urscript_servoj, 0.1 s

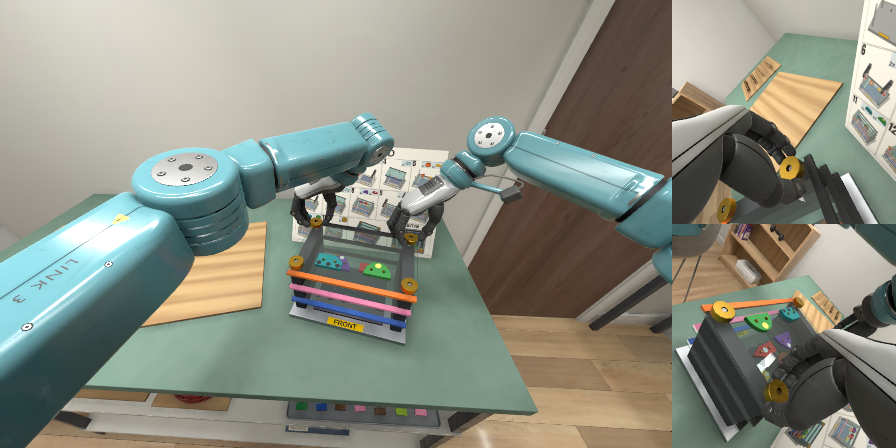R joints 99 33 -85 72 121 -77 -64, 551 -130 169, 0 1 -100, -16 99 0, 27, tips 15 25 124, 24 67 125, 6 68 125. L joints 105 -8 -97 42 73 -116 132, 592 83 169, 0 0 -100, -1 -100 0, 27, tips 15 -25 124, 24 -67 126, 7 -67 126. Torso joints 263. Base. Head 4 39. Camera 171 6 508, 77 6 -63, 7 -100 0
servoj([1.7300, 0.5785, -1.4805, 1.2491, 2.1121, -1.3369, -1.1098]) # right
rq_move(182) # right
set_thumb([0.015, 0.025, 0.124]) # right
set_index([0.024, 0.067, 0.125]) # right
set_middle([0.006, 0.068, 0.125]) # right
servoj([1.8286, -0.1382, -1.6898, 0.7248, 1.2728, -2.0227, 2.3089]) # left
rq_move(183) # left
set_thumb([0.015, -0.025, 0.124]) # left
set_index([0.024, -0.067, 0.126]) # left
set_middle([0.007, -0.067, 0.126]) # left
set_torso([0.263])
set_base([0.000, 0.000, 0.0000])
set_head([0.0717, 0.6877])

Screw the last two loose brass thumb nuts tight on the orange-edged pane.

rq_move(203) # right
set_thumb([0.015, 0.029, 0.124]) # right
set_index([0.024, 0.062, 0.125]) # right
set_middle([0.006, 0.064, 0.125]) # right
servoj([1.8288, -0.1387, -1.6903, 0.7237, 1.2723, -2.0218, 2.3072]) # left
rq_move(229) # left
set_thumb([0.015, -0.029, 0.125]) # left
set_index([0.024, -0.061, 0.126]) # left
set_middle([0.007, -0.061, 0.126]) # left
set_head([0.0733, 0.6885])
